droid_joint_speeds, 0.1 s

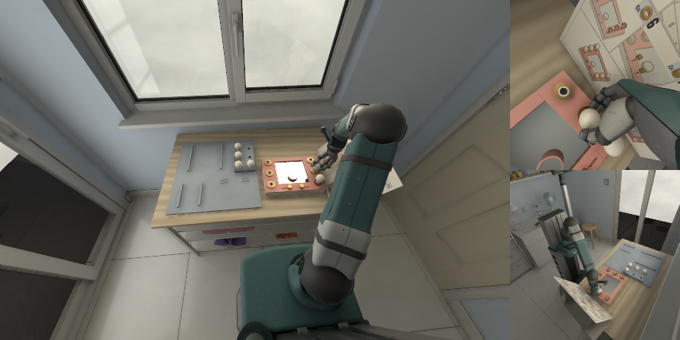R joints 26 41 93 46 59, 548 -202 841, -5 60 -80, 6 -79 -60, 42, tips 14 18 124, 24 75 125, 6 76 125. Torso joints 583. Base. Head -5 52. Camera 15 166 1528, 61 -6 -79, -9 -100 0

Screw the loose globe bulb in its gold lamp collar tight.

[-0.05, 0.13, -0.24, 0.05, -1.87, 0.55, 0.000, 0.000, 0.000, 0.000, 0.000, 0.000, 0.000, 0.000, 0.000, 0.000, 0.000, 0.000, 0.00, 0.00, 0.00]
